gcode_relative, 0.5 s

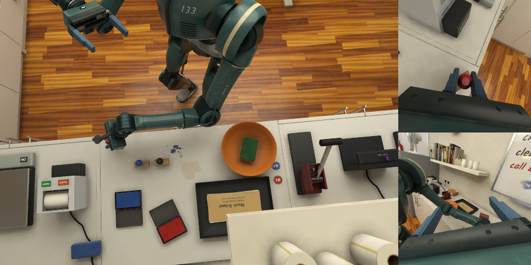R 339 -59 432, 7 100 -7, 91 -3 42, 110. L 602 11 78, 51 -33 -79, -53 -85 1, 26. Camera 483 402 1080, -15 -13 -98, -64 77 0

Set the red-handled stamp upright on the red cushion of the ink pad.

T2 G91 G1 X19.8 Y76.5 Z70.6 A0.3 B0.1 C10.4 S17.3
